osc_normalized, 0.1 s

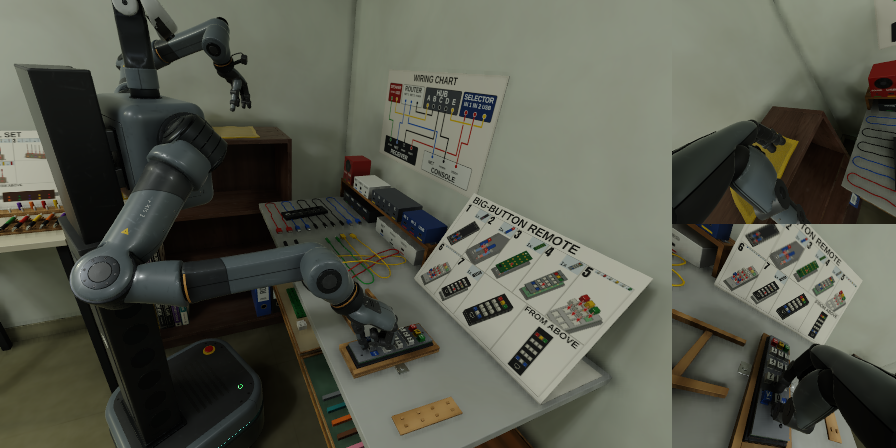R 196 -618 45, 3 -2 -100, 73 -68 4, 5, tips 17 31 124, 25 60 125, 6 44 73, -13 40 65. L 428 216 410, 0 0 -100, -82 -57 0, 96, tips 17 13 122, 29 -106 123, 6 -107 125, -18 -107 121. Camera -232 -870 555, 67 59 -44, 68 -73 6

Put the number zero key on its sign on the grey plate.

[-0.003, 0.000, 0.001, 0.000, 0.000, 0.000, 0.85, 0.000, 0.000, 0.000, 0.000, 0.000, 0.000, 0.000, 0.000, 0.000, 0.000, 0.000, 0.000, 0.000, 0.000, 0.000, 0.000, 0.000, 0.000, -1.00, 0.000, 0.000, 0.000, 0.000, 0.000, 0.000, 0.000, 0.000, 0.000, 0.000, 0.000, 0.000]
